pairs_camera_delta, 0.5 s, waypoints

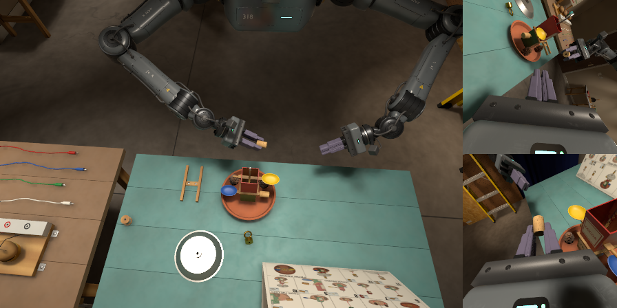R 92 -35 935, 89 38 24, -29 89 -35, 21. L 317 -15 922, -89 34 30, -43 -84 -32, 4. Base. Camera 995, -3 -48 -88

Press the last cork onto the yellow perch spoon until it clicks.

R: position x=-102 y=+64 z=-16 rotation rx=-3.4 ry=-9.7 rz=-3.8 grip=-8 | L: position x=-46 y=+40 z=-4 rotation rx=-18.1 ry=+3.9 rz=+13.1 grip=-4
